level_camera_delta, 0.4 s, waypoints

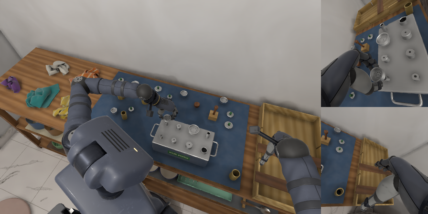R 392 669 290, 0 100 0, 65 0 76, 96, tips 15 -12 123, 21 106 124, 4 106 125, -13 107 122, -28 104 102. L 27 849 555, 0 100 0, -100 0 -7, 33, tips 15 -22 124, 24 -70 125, 6 -69 125, -10 -43 56, -22 -42 51. Base. Camera 1029, -1 81 59, 100 1 0

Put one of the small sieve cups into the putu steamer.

R501500500 L498508501500500500485t501486497i499508499m500507498r500501500l500500500 B500500500
